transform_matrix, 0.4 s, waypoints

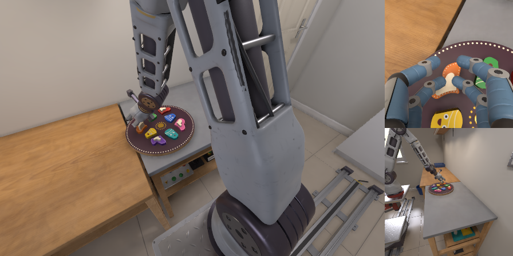R 856 114 71, 59 26 -76, 42 -91 2, 23, tips 18 -20 147, 18 20 147, -18 12 147, -18 -12 147. Camera 303 149 517, 60 -36 -72, -51 -86 0
matrix: 0.686 0.420 0.594 0.856 0.331 -0.907 0.259 0.114 0.648 0.019 -0.761 0.071; gripper: 0.023; thumb: 0.018 -0.020 0.147; index: 0.018 0.020 0.147; middle: -0.018 0.012 0.147; ring: -0.018 -0.012 0.147

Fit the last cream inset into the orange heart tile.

matrix: 0.686 0.420 0.594 0.856 0.331 -0.907 0.259 0.114 0.648 0.019 -0.761 0.066; index: 0.018 0.019 0.147; middle: -0.018 0.002 0.143; ring: -0.018 -0.003 0.143
